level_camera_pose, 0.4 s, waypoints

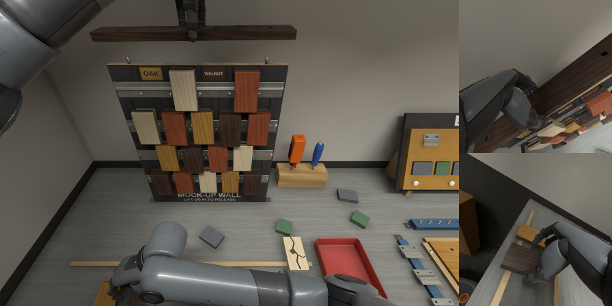R -231 613 186, 0 99 -15, -99 2 14, 39, tips 16 8 123, 27 84 125, 6 44 75, -13 40 66. L -73 98 525, 0 100 0, 0 0 -100, 52, tips 17 -11 123, 27 -80 125, 6 -80 125, -16 -80 121. Base. Head 0 40. Camera 677, 0 64 77, 100 0 0
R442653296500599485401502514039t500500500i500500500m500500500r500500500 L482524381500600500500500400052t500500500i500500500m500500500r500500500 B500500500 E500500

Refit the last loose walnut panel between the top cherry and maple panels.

R442656296500599486401502514041t500498500i500502500 L482524381500600500500500400037t502473495i501515498m499510498r497503499
